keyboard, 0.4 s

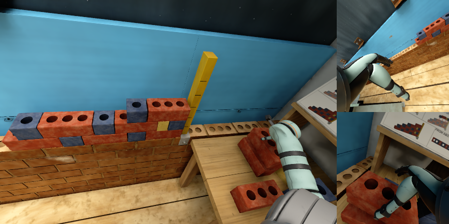R 595 511 427, 9 92 38, 99 -13 8, 81, tips 13 -21 98, 18 99 99, 4 99 99. L -480 127 -209, 0 100 0, 59 0 -81, 81, tips 13 10 103, 18 -89 104, 3 -90 105. Base. Head -37 32. Camera 1246, 12 69 71, 99 -16 0

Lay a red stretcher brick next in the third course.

R> f20 s1
